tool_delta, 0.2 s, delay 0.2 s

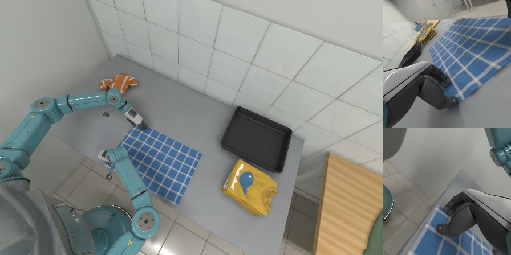R -345 896 268, 2 100 -1, -89 2 45, 35, tips 15 21 124, 21 71 125, 4 72 125. L -240 897 477, 0 100 0, -90 0 44, 35, tips 15 -21 124, 21 -71 125, 4 -71 125. Base. Camera 1692, 6 88 47, 100 -7 0

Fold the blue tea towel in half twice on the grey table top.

R499498504501500500486t500508500i500494500m500493500 L501501505499500500487t500493500i500506500m500507500 B500500500
